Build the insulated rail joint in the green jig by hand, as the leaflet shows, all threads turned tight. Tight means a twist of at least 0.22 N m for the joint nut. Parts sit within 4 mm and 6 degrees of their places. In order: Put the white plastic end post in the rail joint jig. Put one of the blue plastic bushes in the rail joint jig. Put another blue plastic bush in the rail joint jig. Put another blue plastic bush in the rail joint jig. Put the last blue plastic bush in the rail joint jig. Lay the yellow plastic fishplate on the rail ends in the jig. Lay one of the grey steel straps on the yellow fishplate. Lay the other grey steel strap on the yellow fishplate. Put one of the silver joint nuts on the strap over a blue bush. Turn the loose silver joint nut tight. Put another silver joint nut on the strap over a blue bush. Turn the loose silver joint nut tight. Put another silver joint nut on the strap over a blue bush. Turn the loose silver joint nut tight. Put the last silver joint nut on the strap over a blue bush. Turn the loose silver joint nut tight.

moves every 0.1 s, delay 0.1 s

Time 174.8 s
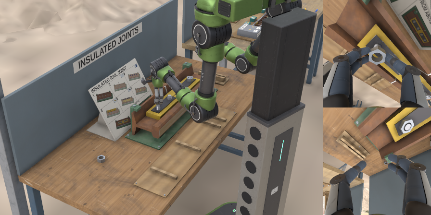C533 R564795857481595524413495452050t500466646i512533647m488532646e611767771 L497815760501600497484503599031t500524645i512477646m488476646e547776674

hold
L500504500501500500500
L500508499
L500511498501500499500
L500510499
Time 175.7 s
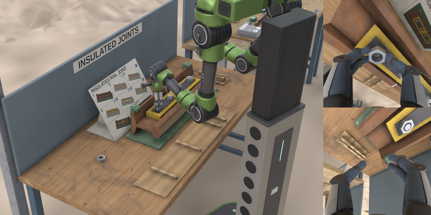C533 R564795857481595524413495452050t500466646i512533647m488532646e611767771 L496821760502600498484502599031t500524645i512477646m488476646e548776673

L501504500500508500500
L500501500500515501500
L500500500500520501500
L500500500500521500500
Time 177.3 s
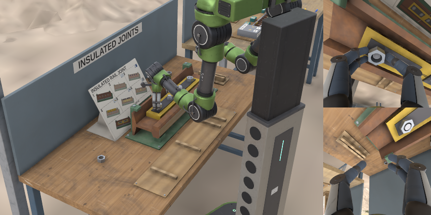C533 R564795857481595524413495452050t500466646i512533647m488532646e611767771 L496822760501600498512502599040t500529645i512472646m488472647e546776675

hold
Lm500498500
Lt500505501i500496501m500496500
L500498498500499500500t500506501i500494501m500495500
L500496496500497500500t500504500i500496500m500496500
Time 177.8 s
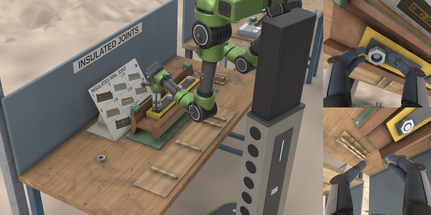C533 R564795857481595524413495452050t500466646i512533647m488532646e611767771 L496822760501600498512502599054t500536645i512465647m488465647e546776675

L500493493501495500500t500510500i500489500m500490500
L499492491501493500500t500504500i500496500m500496500
L498493489501491500500t500510500i500490500m500490500
L497495488501490501500t500504500i500496500m500496500
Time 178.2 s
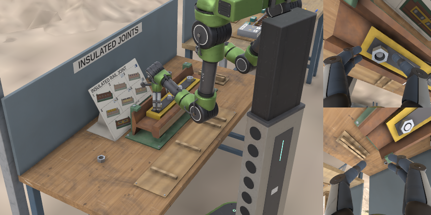C533 R564795857481595524413495452050t500466646i512533647m488532646e611767771 L496820758501600499505501600069t500544646i512457647m488457647e547776674

L498499486501489501500t500511500i500489500m500489500
L498501486501489501500t500516500i500483500m500483500
L498504488501490501500
L499505490500491500500
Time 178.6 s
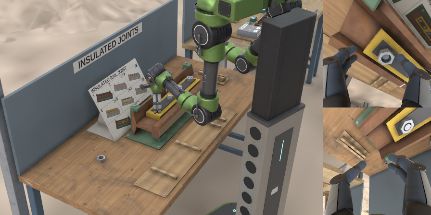C533 R564795857481595524413495452050t500466646i512533647m488532646e611767771 L495820753501600500492500600099t500558646i512442647m488442647e550776670

L499506492500494500500
L503505494500496500500
L519504492t500501500
L535502487
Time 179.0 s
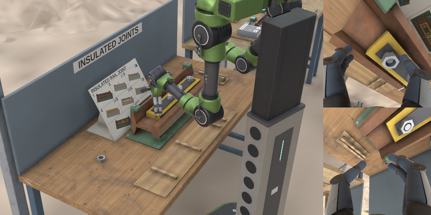C533 R564795857481595524413495452050t500466646i512533647m488532646e611767771 L495822751501600500484500599109t500563646i512437647m488437647e552776668

L534500477
L521500469
L499500467t500494502
L481500472t500492502
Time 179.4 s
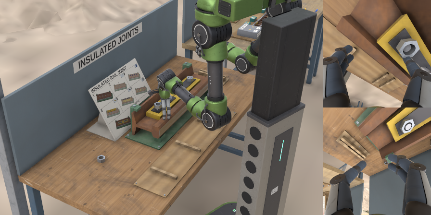C533 R564795858481595524413495452050t500466646i512533647m488532646e611767771 L505822743500600500485500599115t500569644i512437647m488437647e559775658

L468500486
L463501502t500498500
L471501518
L485500529t500504499
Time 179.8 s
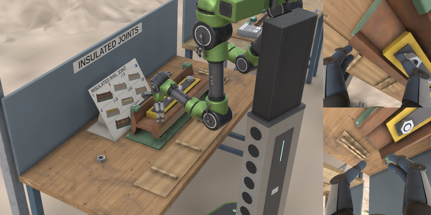C533 R563795857481595525413495452050t500466646i512533647m488532646e611767771 L496823739501600500485500599103t500557647i512437647m488437647e560775660

L504499531t500507499
L521498526t500508498
L532499512t500508498
L535499497
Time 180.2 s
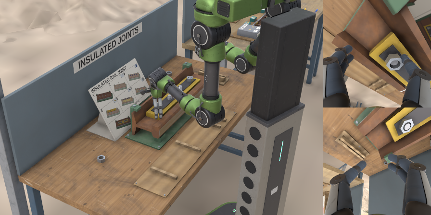C533 R563795857481595524413495452050t500466646i512533647m488532646e611767771 L496823749501600500483500599111t500565645i512437647m488437647e554776665

L528500481
L515500470t500497501
L497501468t500495502
L481501473t500493502
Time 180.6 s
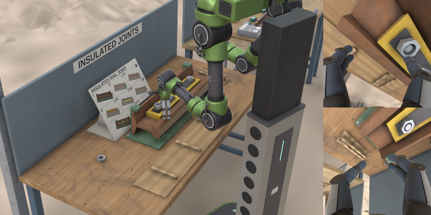C533 R564795857481595524413495452050t500466646i512533647m488532646e611767771 L505823743500600500485500599116t500570644i512437647m488437647e559775658

L468500487t500493502
L462500502
L470500518
L484500529t500505499
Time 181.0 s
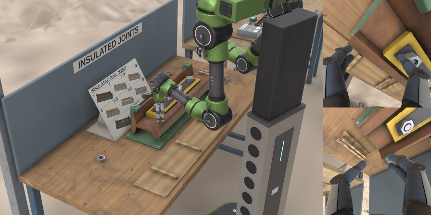C533 R564795857481595525413495452050t500466646i512533647m488532646e611767771 L496823739501600500485500599103t500557647i512437647m488437647e560775660

L503499531t500507498
L521499526t500508498
L532499512t500507498
L536499497
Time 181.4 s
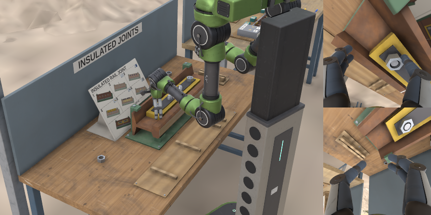C533 R563795857481595524413495452050t500466646i512533647m488532646e611767771 L496823749500600500483500599112t500566645i512437647m488437647e554776665

L528499481
L515500471t500497501
L496501469t500495502
L480501473t500494502
